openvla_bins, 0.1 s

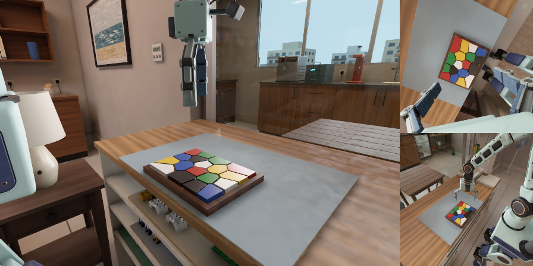R -7 -73 456, 2 95 31, -16 31 -94, 138. Base. Camera 271, -2 -96 -29

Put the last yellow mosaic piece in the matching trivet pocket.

128 127 128 128 128 128 255 128 128 128
